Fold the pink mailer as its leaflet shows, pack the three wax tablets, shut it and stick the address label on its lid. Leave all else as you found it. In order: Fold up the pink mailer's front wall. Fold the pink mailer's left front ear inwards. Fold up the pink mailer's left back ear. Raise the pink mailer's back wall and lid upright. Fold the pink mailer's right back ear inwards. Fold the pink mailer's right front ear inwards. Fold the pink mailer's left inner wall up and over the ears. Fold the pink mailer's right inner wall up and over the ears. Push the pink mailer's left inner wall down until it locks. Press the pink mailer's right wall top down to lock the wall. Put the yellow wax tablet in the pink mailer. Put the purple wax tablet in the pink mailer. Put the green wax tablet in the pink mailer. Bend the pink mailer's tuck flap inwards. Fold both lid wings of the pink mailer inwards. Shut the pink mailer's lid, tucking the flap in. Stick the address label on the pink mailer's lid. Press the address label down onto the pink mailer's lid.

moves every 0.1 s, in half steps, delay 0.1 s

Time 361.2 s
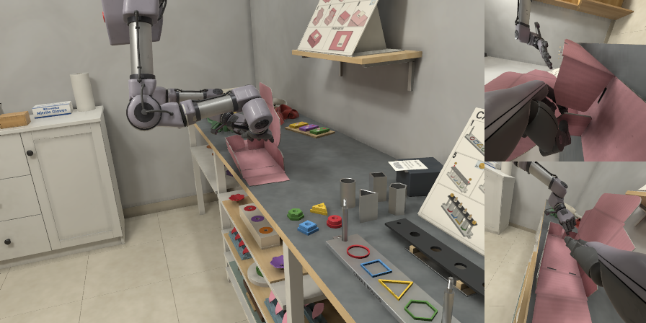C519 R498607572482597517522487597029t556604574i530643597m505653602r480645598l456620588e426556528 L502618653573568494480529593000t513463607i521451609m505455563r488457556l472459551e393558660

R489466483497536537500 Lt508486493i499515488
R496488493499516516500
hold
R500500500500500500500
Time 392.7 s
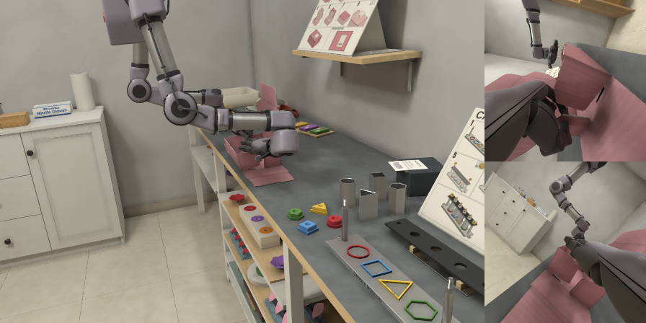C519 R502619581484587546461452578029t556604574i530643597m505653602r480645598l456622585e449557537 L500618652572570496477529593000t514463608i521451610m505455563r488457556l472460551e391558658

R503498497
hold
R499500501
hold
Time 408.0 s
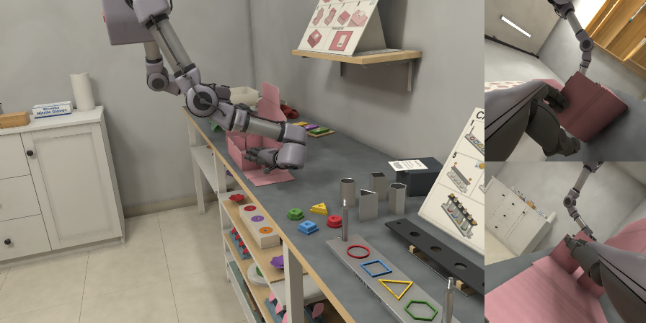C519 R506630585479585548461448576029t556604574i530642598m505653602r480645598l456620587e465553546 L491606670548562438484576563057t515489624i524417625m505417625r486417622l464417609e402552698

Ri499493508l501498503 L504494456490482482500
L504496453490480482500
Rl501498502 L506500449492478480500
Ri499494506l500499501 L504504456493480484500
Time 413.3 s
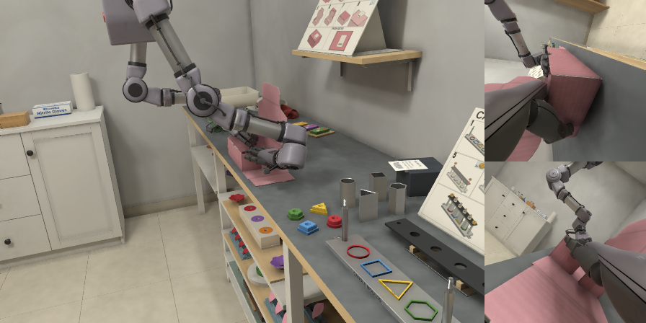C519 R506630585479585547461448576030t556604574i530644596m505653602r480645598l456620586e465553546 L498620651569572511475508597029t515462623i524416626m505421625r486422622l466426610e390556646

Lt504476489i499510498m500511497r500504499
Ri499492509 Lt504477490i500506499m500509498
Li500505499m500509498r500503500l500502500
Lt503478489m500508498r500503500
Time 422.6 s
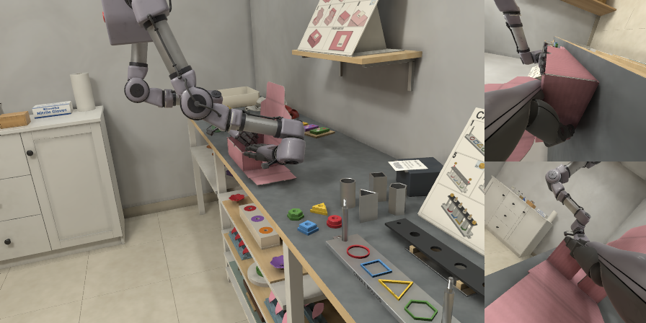C519 R506626584479587546461450577029t556604574i530643597m505653602r480645598l456622585e461555544 L498623649566575508473513595006t515466623i521446625m505445625r488443621l469441609e392556646

Lt504471487i499516493m500509496l500502499
Lt503475489i499514494m500508496l500501500
R507498496499498501500 Lt501489497i500506498m500503499r500501500
R516494493499496504500 Lt500499500i500501500m500501500r500501500
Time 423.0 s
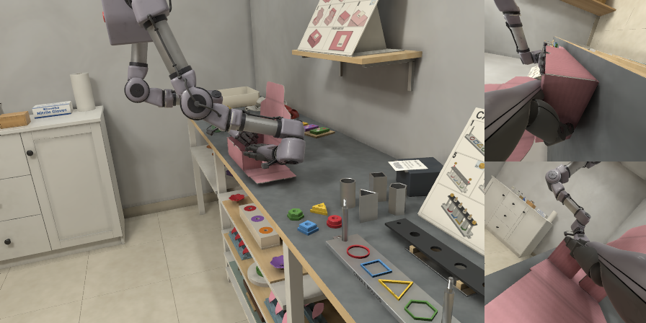C519 R506626585479587546461450577029t556604574i530643597m505653602r480645598l456622585e461555544 L498623649566575508473513595004t515464623i521446625m505445625r488443621l469441609e392556646

R516498493499496507500 Lt500499500i500501500r500501500
R507506499499498510500 Lt500499500m500501500
R497510500496500513500
R494508500496500516500 Lr500500499
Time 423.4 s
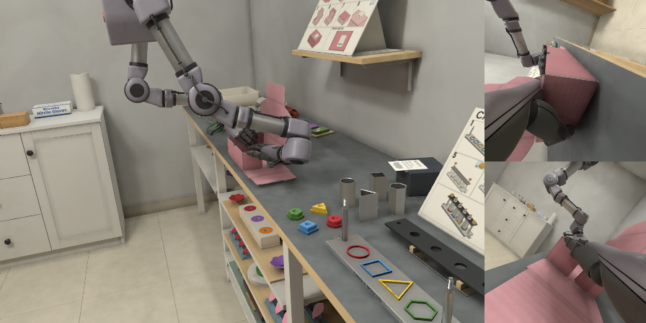C519 R508627583473586544463449577029t556604574i530643597m505653602r480645598l456622585e469552547 L498623649566575508473513595007t515467624i521446626m505444626r488443622l469441609e392556646

R493506499496500513500 Lt501496499m500501499
R496506501499500507500 Li500501499l500501500
R496506501499500504500 L499514504t501495498r500501500
L499510504t501495498i500502499m500502499
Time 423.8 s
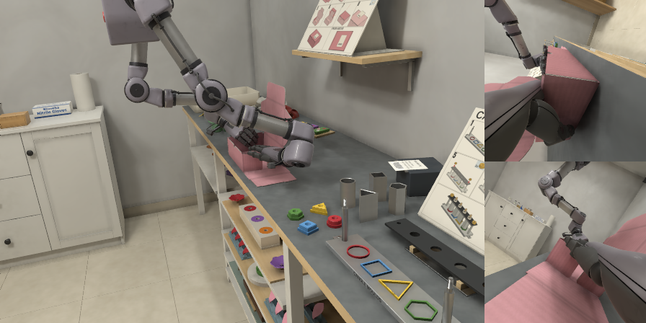C519 R507627583467584543466447578029t556604574i530643597m505653602r480645598l455624583e473550548 L498623649566575509473513595007t515467624i521446625m505444626r488442621l469440609e392556646

R493504501l500499502 L500506503t501494498
R490504501497500503500 L500504503
R489504500l501498503 Lt500493498
R487506499l501496505 Li500503499r500502499l500501499
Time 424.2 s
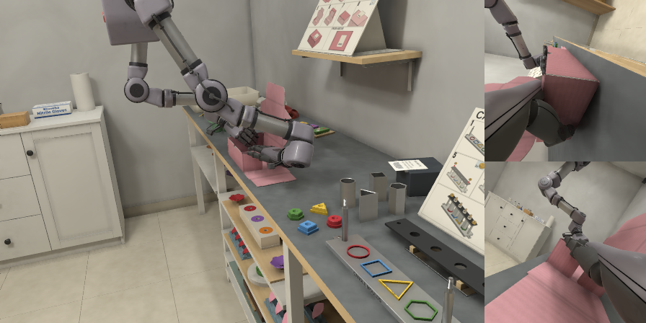C519 R507627583467584543466447578029t556604574i530643597m505653602r480645598l455625582e472551548 L498623649566574509473513595007t515467624i521446625m505444625r488442621l469441609e391556646

R486506497497500506500l501495506 Lt500492498m500502499l500502499
R487506499 Lm500503499
R490504499 Lt500492498
Lt500491498
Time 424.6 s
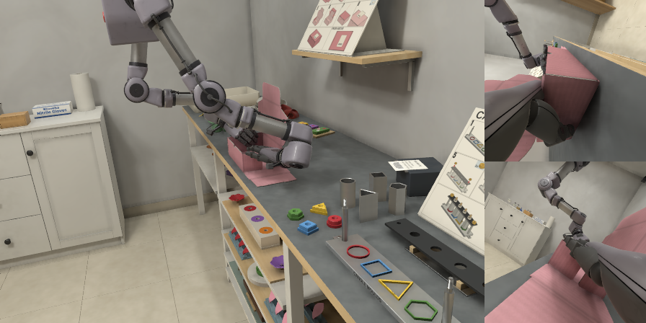C519 R505627583466584542467447578029t556604574i530643597m505653602r480645598l456623584e470551547 L498623649567574509473513596006t515467624i521446625m505445625r488443621l469441609e391556646

Rl501497504 L499510504i500503499
Rl501497504 L499514504t500490497
L499518504r500502500
Rl501497503 L499522504
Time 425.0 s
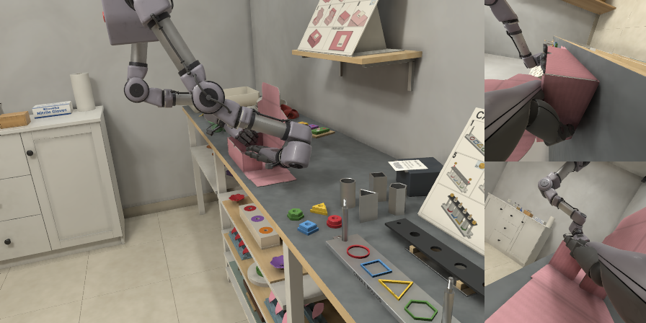C519 R505627582466584542467447578029t556604574i530643597m505653602r480645598l456623585e470552547 L498623649567574509473513595006t515466624i521446625m505445625r488443621l469441609e391556646

Rl501498503 L497524503t501490497
Rl501497503 L497526503t501489497i500504499
L499528504m500503498r500502499
Rl501498503 Lt501489496l501503500
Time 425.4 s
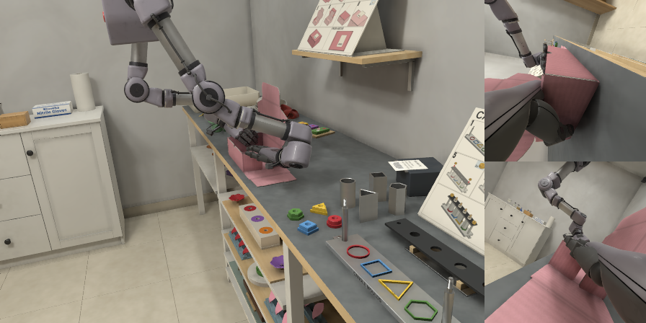C519 R505627582466584542467447578029t556604574i530643597m505653602r480645598l456622585e470551547 L498623649566575509472513595005t514466624i521446625m505445625r488443622l469441609e391556646

Rl501498503 Li500504498
Lt502488496
Rl501497503
Rl501497503 Lm500504499
Lt503490497i500502499m500502499r500500499l500501499
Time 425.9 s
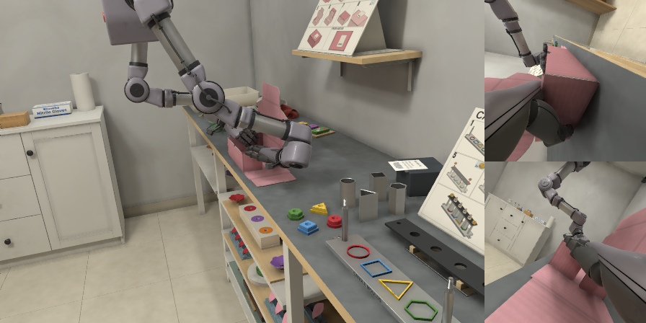C519 R505627582466584542467447578029t556604574i530643597m505653602r480645598l456623585e469552547 L498623649565575509472513595005t514466623i521446625m505445625r488443621l469441609e392556646

R493504501497500506500l501497503 L499524504t503491497i500500499m500500499r500499499l500500499
R493502501 L499520504r500498499l500499499
R493500501496500507500l501497504 L499518501t503492497i500500499m500500499
R493500501497500508500l501496504 L499516501m500500499r500499500l500499500
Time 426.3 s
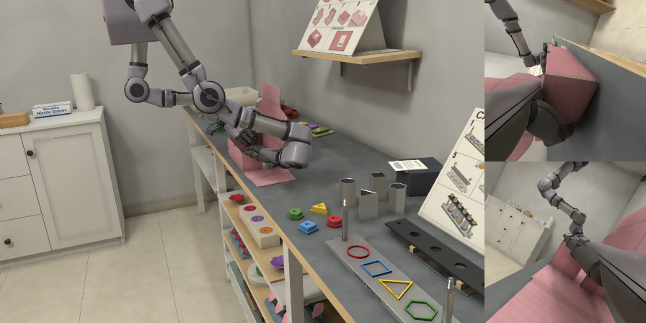C519 R504627582464584542468447578029t556604574i530643597m505653602r480645598l456621586e470551547 L498623649565575510472512595006t514465623i521445624m505443625r488441621l469439609e392556646

Rl501497504 L499514501t503493497
R494504500l501498503 L499512501
R494504500497500503500l501498502 L497510503t502493498m500501500
Rl500499502 L497510503t502494498
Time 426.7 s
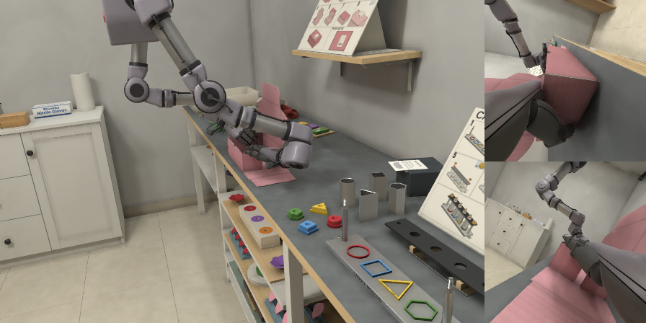C519 R504627583462583542469446578029t556604574i530643597m505653602r480645598l456621586e470551547 L498623649566575509472512595008t515466623i521444624m505442624r488440621l469439609e392556646

L497508503i500501500
Rl500499501
Rl501496504 L497506503t501494499
Rl501495506
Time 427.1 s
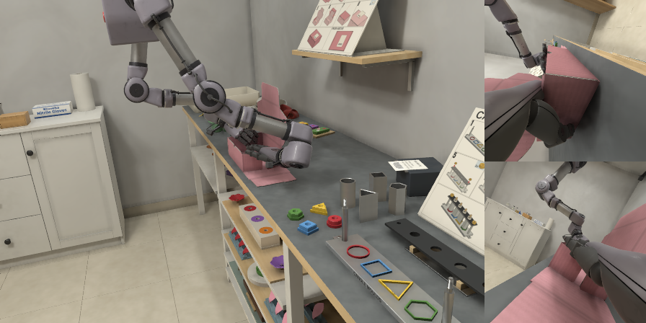C519 R504626582462583542469446578029t556604574i530643597m505653602r480645598l456623584e470551547 L498623649567574509473513595008t516466623i521444625m505442625r488440621l469438609e391556646

Rl501495505 L497504503t500495499
Rl500499500
L497508503i500501500m500501500
Rl500500499 L497512503
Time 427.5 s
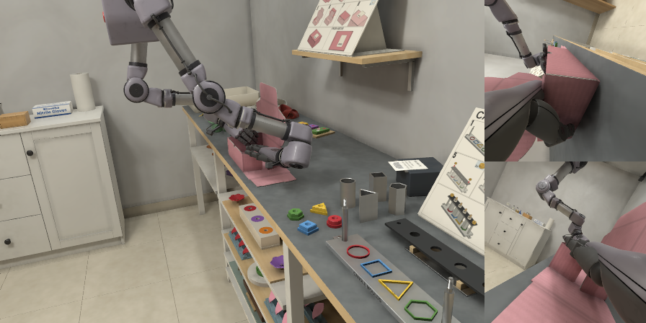C519 R504626582462583542469446578029t556604574i530643597m505653602r480645598l456620588e470551547 L498623649567573509473513595008t516466623i521444625m505442625r488440621l469438609e391556646

Rl500500499 L497516503t499496499m500500501
L497520503
L497524503
Rl500502499 L497524503t500497499
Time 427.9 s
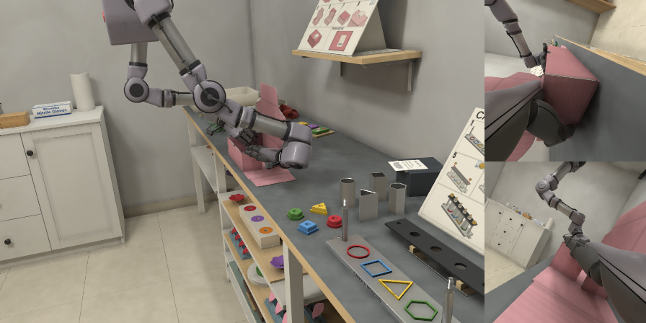C519 R504627582461583541469447579029t556604574i530643597m505653602r480645598l456621586e470551547 L498623649567574509472513595008t515466623i521444625m505442626r488440621l469438609e391556646

Rl500502499 L496524501t500497499m500500499
hold
R497502500l501498502
Rl501497503 Lt501498499
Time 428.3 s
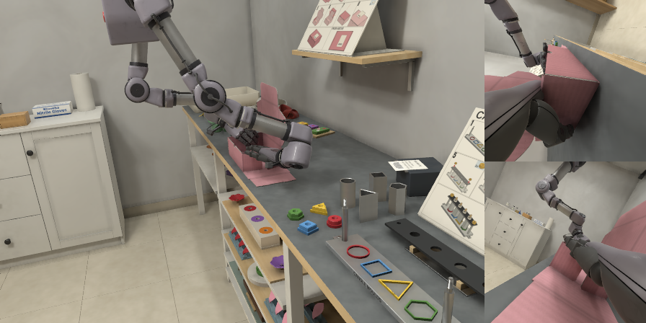C519 R504627582461583541469447579029t556604574i530643597m505653602r480645598l455623583e471551547 L498623649566575509472513595008t514466623i521444625m505442625r488440621l469438609e392556646

hold
Rl501498503
Lt502500500i500499500m500499500r500499501l500498500
R497498500l501498503 L496520501t502504500i501493500m500494500r500495501l499495500
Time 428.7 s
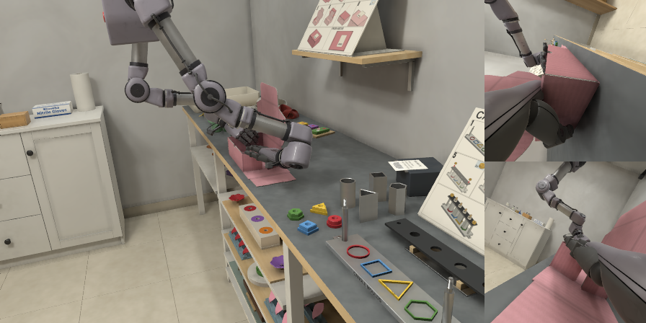C519 R504627582462583541469447579029t556604574i530643597m505653602r480645598l456621586e470551547 L498623649565575509472513595009t514466623i521444625m505442625r488440621l469438609e392556646

R497492500l500499502 L496518501t502508501i501488500m500492500r499494501l499494500
R496488501 L496514501t501509501i501491500m500493500
R497486500l500501500 L496512501t499505501r500497500
R499486496l500501499 L496510501t499501501
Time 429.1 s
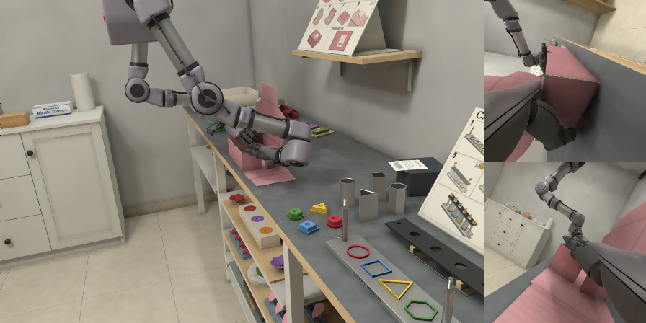C519 R504625582461583541470447579029t556604574i530643597m505653602r480645598l456621587e468553546 L498623649566575509473513595026t516475624i522433625m505434625r488434622l468432609e392557647

R500486492 L496508501
R500486489l500500499 L496506499t500498500
R500486489 L496506499
R500486489 L496504499
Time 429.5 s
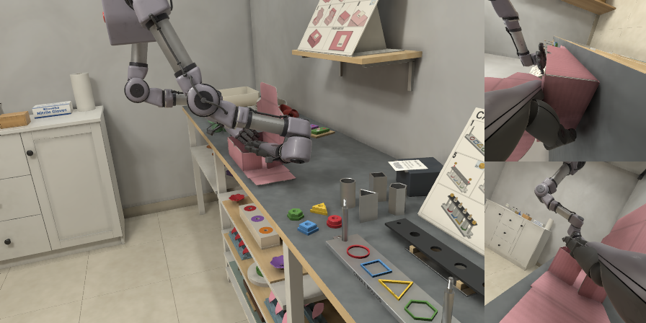C519 R504621580461583540470447579029t556604574i530643597m505653602r480645598l456620588e466553544 L498623649567574509473513595025t515474624i522433625m505433625r487433622l468432609e391556647

R501488490l499502497 L496502501
R500492492 L496500501
L497496500
L497496500
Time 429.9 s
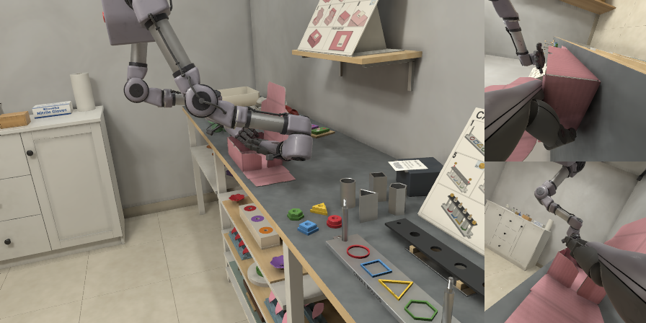C519 R504619579461583540470447579029t556604574i530643597m505653602r480645598l456619589e465553542 L498622649568573509474513596025t515473624i522433625m505433625r487433622l468432609e391556647

hold
hold
hold
hold
hold
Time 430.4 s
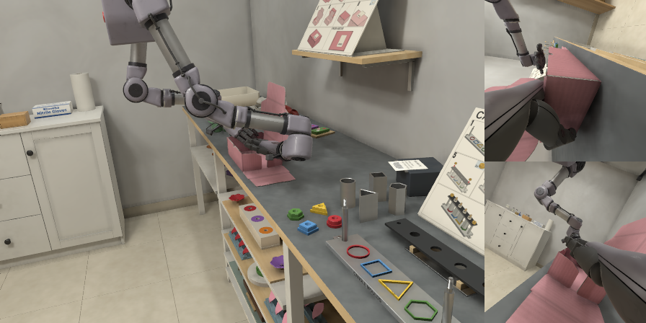C519 R504619579461583540470447579029t556604574i530643597m505653602r480645598l456620589e465553542 L498622649569572509474513596025t515473624i522433625m505433625r487433622l468432609e390556647

hold
L501502499
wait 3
R517498477494500489500 L500496500
R534494452492500477500 L500492500
R541494436487500473500 L500490500
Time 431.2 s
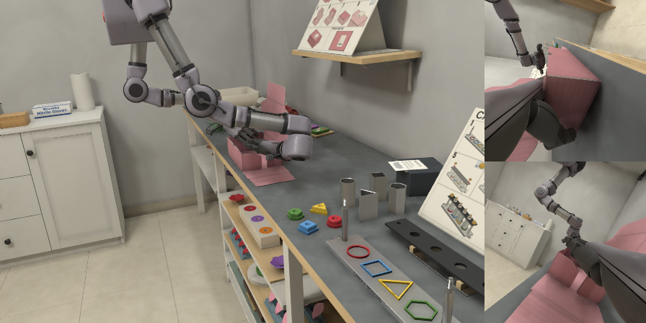C519 R505619577463584539468449580029t556604574i530643597m505653602r480645598l456620589e465553541 L498622650569572509474513596025t515473624i522433625m505433625r487433622l468432609e390556647

R538496439486498475500 L500490503
R537504443476498479500
R534512446470498484500
R521510467479500493500
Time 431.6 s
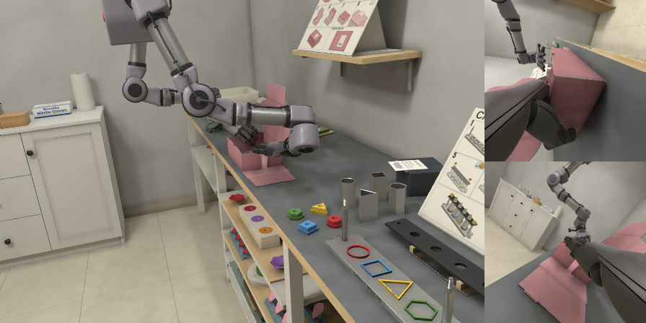C519 R514619564479594529459465584029t556604574i530643597m505653602r480645598l456620589e464552535 L498620650569572508474513596025t515473624i522433625m505433625r487433622l468432609e390556647

R508504489492500497500
L499500501
hold
hold
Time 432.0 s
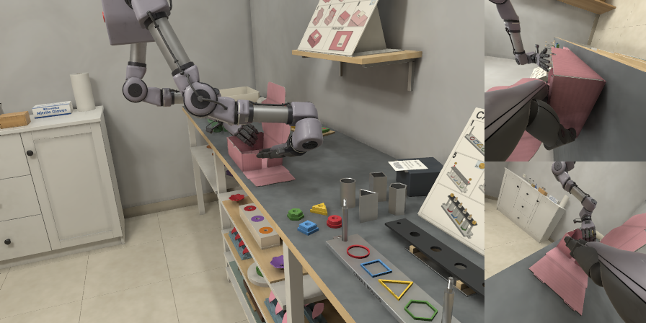C519 R518621559483597519458475587029t556604574i530643597m505653602r480645598l456620589e465551535 L498620650569572509474513596025t515473624i522433625m505433625r487433622l468432609e390556647

hold
Lt500503500i500496500m500496500r500496500l499497501
Lt500507500i501493500m500493500r499493500l499493501
Lt500510500i501490500m500490500r499490500l498491500
Lt500511500i501489500m500489500r499489500l498490500
Lt500512500i501489500m500489500r499489500l498492500
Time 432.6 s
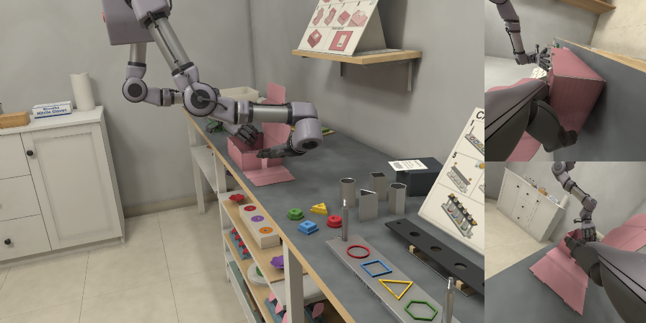C519 R518621560483597519458475587029t556604574i530643597m505653602r480645598l456620589e465551535 L498620650569572508474513596037t515479624i523427625m505427625r487427622l466426610e390556647

Lt500512500i501489500m500489500r499489500l498489500
Lt500512500i501489500m500489500r499489500
Lt500512500i501489500m500489500r499489500l498490497
Lt500511500i501490500m500489500r499489500l498491497
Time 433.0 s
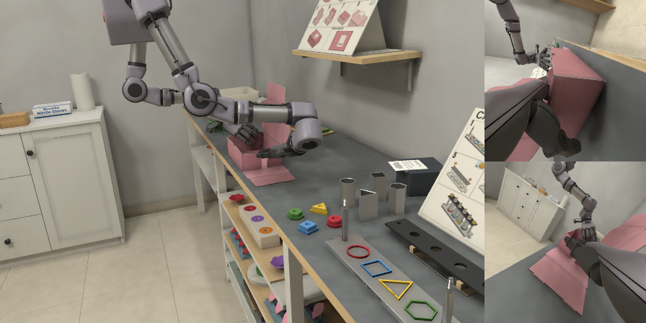C519 R517621560483597519458475587029t556604574i530643597m505653602r480645598l456620589e465551535 L498620650569572508474513596065t515493624i524413625m505413625r486413622l463413610e390556647

Lt500511500i501491501m500489500r499490500l498490496
Lt500511499i501489500m500488500r499489500
L500500500500502503500t500508499i501492499m500491500r499491500l498493497
R500504500 L497496503500504520500l499495497
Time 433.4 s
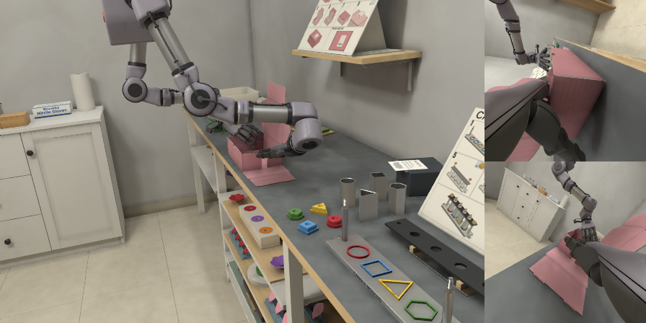C519 R517621560483597519458475587029t556604574i530643597m505653602r480645598l456620589e465551535 L498620650569572508474513596094t515508624i525399626m505399625r484399622l461403606e390556647

R499510501 L493490507500508540500
R501514501 L493486510500510551500i500499500
R501514501 L492488511501508552500
R501514501 L492490508500508554500
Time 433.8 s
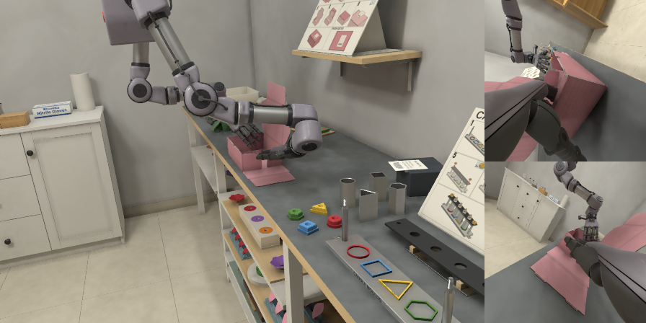C519 R517623560483597519458475587029t556604574i530643597m505653602r480645598l456620589e466551536 L496619651551586505477508597096t515512623i526395624m505394625r484394622l461401605e396557646

R499514501 L492496508500508554500
R500512503 L494514508500508542500
R499514501 L496530507501506533500
R499514501 L496532504501504518500
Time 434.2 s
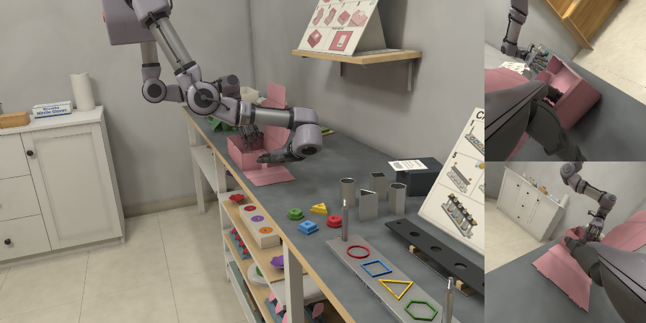C519 R518626560483597520458475587029t556604574i530643597m505653602r480645598l456620589e468551537 L493620653516599503482500598096t515512623i526394624m505394625r484394622l461401605e412559649

R500514500 L497524500
R500508500 L499520499499500501500
L501518499
L500512500
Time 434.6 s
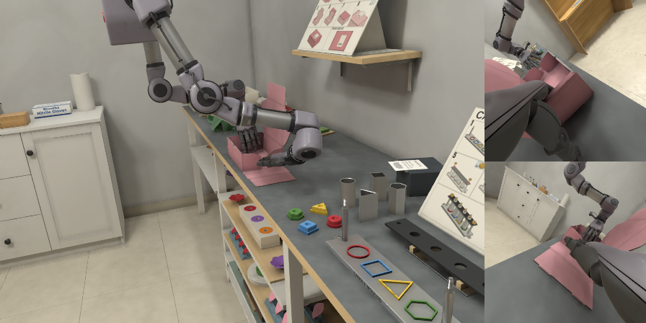C519 R517628560483597520458475587029t556604574i530643597m505653602r480645598l456620589e469550538 L492625653510599503483499599096t515512623i526394624m505394625r484393622l461401605e413559650

hold
hold
L500510500m500499501
hold
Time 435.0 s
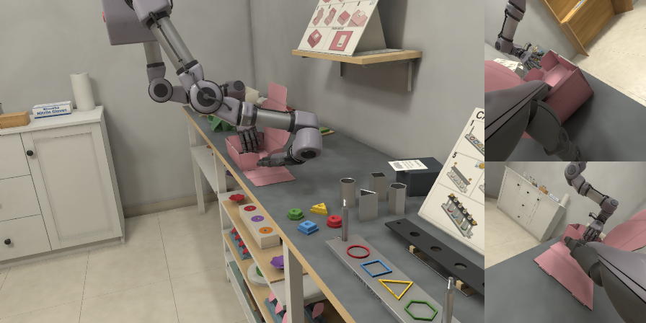C519 R517628560483597520458475587029t556604574i530643597m505653602r480645598l456620589e469550538 L492625653510599501484501599096t515512623i526394624m505394624r484394622l461401605e413559651

hold
R501498496 Li500501501m500499502
L500510500506498500500
hold
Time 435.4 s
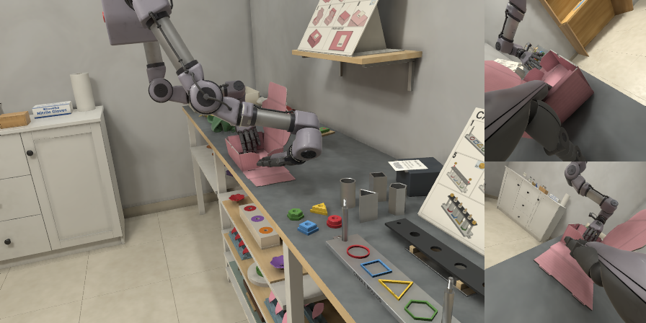C519 R517628560483597519458475587029t556604574i530643597m505653602r480645598l456620589e469550538 L492625653511599500484502599096t515512623i526394624m505394625r484394622l461401605e414559652

Li500502501
hold
hold
Lm500498501
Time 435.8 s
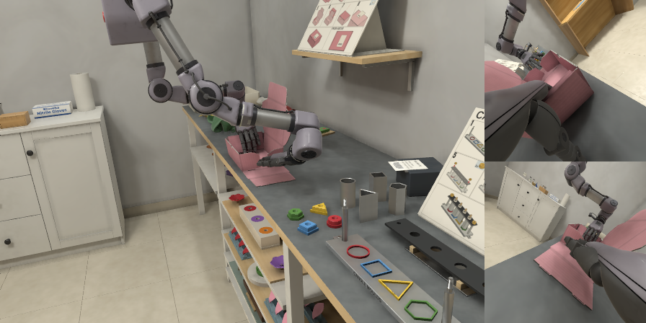C519 R517628560483597520458475587029t556604574i530643597m505653602r480645598l456620589e469550538 L492625653511599500484502599096t515512623i526394624m505394625r484394622l461401605e413559652

hold
R500500503
R496500516
R492500528
R490500533
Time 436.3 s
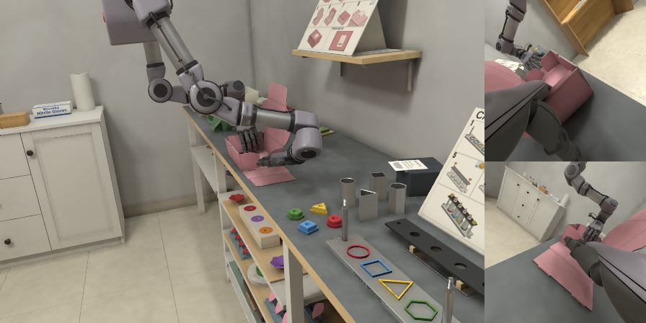C519 R517628561483597520458475587029t556604574i530643597m505653602r480645598l456620589e469551539 L492625653511599500484502599096t515512623i526394624m505394625r484394622l461401605e413559652

R490500535
R490500535
R491498537
R491498534 Li500502501m500497501
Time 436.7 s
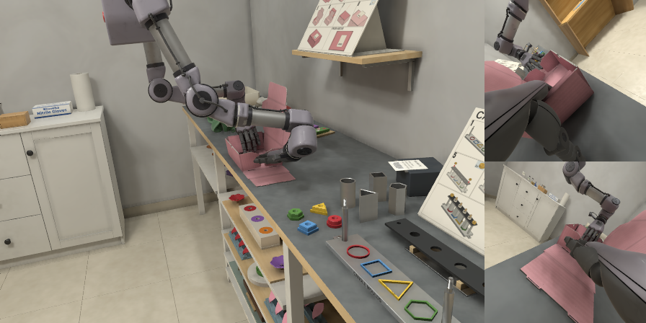C519 R515628569483597519458475587029t556604574i530643597m505653602r480645598l456620589e465553542 L492625653511599500484502599096t515512623i526394624m505394625r484394622l461401605e413559652

R492500531r500501499
R492500531
R494500525r500501498
R496500516i500500501 L500510497
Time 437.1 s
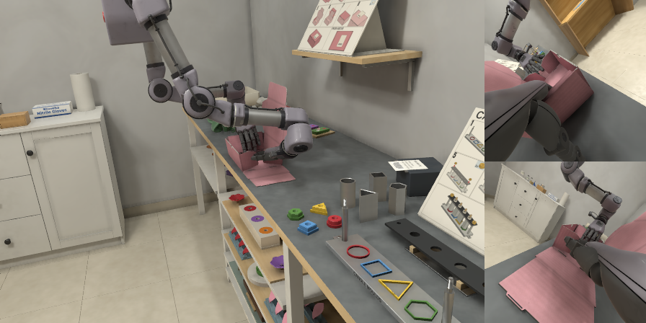C519 R513628576483597520458475587029t556604574i530643597m505653602r480645597l456620589e462555547 L492625653511599500484502599096t515512623i526394624m505394625r484394622l461401605e413559652

R497500508r500501498
Rr500499500
R503500492i500501499r500499501 Lm500497500
R507500470i500499500
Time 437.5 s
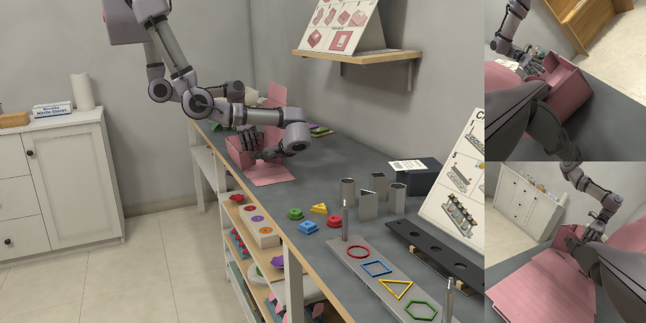C519 R512628579483597520458475587029t556604574i530643598m505653602r480646596l456620589e461555548 L492625653511599500483502599096t515512623i526395624m505394626r484394622l461401605e413559651

R514496446i500500499r500500501 Lm500497500
R517490424 Lm500497500
R514478418501508499500i500501499
R506456435504524496500
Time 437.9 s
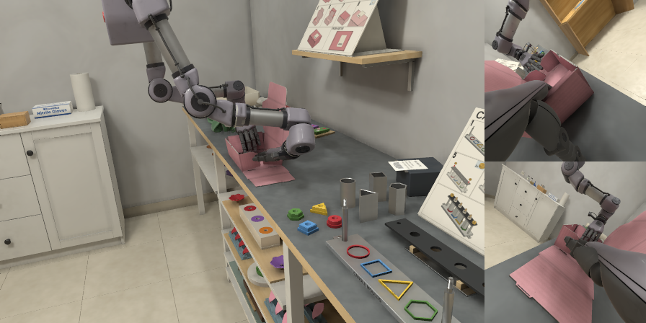C519 R515627569483597520458475587029t556604574i530643597m505653602r480645597l456620589e464553542 L492625653511599500483501599096t515512623i526395624m505393625r484394622l461401605e413559651

R496434462508540494500
R487424490510550493500
R486430506511546494500
R489456508508528497500 Li500501500m500499501
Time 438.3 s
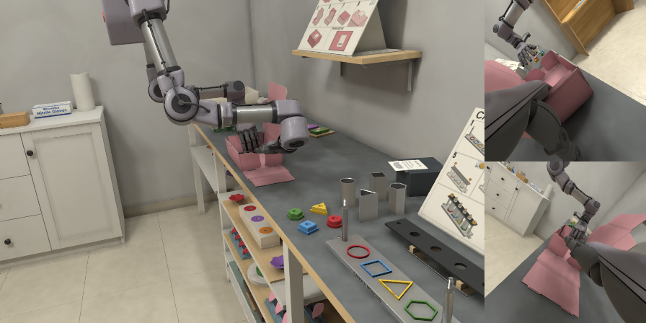C519 R515615560492596527481472594029t556604574i530643597m505653602r480645598l456620588e450552523 L492625653511599500483501599096t515512623i526395624m505393625r484394622l461401605e413559651

hold
hold
hold
hold
